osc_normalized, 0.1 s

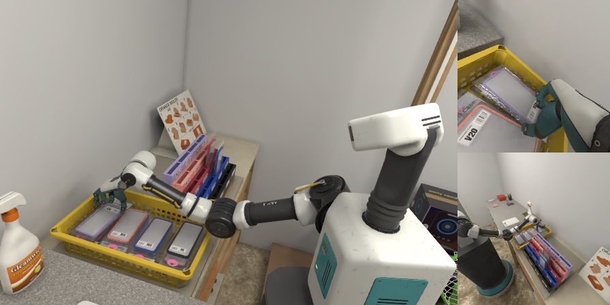R 665 -406 938, 0 0 -100, 98 -18 0, 50, tips 15 9 124, 21 42 64, 4 107 125, -10 38 59, -21 38 54. Base. Camera 349 462 1650, -6 -89 -45, -99 0 13

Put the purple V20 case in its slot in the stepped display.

[-0.018, -0.081, -0.007, 0.000, -0.005, -0.011, -0.03, 0.000, 0.000, 0.000, 0.000, 0.000, 0.000, 0.000, 0.000, 0.000, 0.000, 0.000, 0.000, 0.000, 0.000, 0.000, 0.000, 0.000, 0.000]
